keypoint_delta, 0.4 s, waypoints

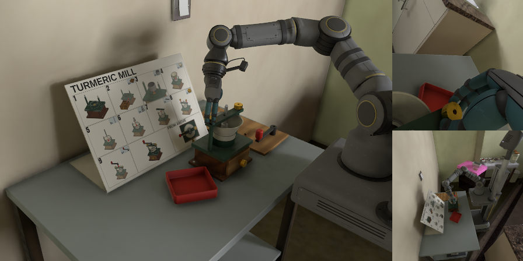R 68 461 868, 0 100 0, -20 0 -98, 20, tips 13 24 104, 18 56 105, 3 56 104. Base. Camera 640, 2 50 86, 100 -5 0

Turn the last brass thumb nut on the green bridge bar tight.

R499499499512500476491500523t502519494i499488497m500495499
